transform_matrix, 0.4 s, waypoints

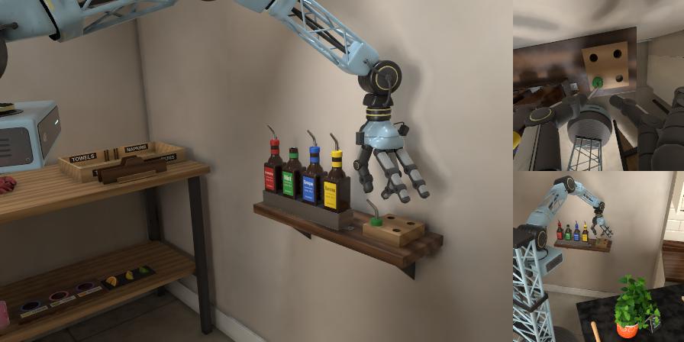R 906 71 953, 0 0 -100, 15 -99 0, 39, tips 0 -32 176, 30 125 157, 0 30 178, -30 125 157. Base. Camera 282 -869 1301, 30 92 -26, 95 -32 -5
matrix: 0.988 0.153 0.001 0.906 0.153 -0.988 -0.002 0.071 0.001 0.002 -1.000 0.953; gripper: 0.039; thumb: 0.000 -0.032 0.176; index: 0.030 0.125 0.157; middle: 0.000 0.030 0.178; ring: -0.030 0.125 0.157
base: 0.000 0.000 0.000

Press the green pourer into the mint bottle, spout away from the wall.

matrix: 0.988 0.154 0.004 0.911 0.154 -0.988 -0.002 0.075 0.003 0.003 -1.000 0.919; index: 0.030 0.124 0.158; ring: -0.030 0.124 0.157
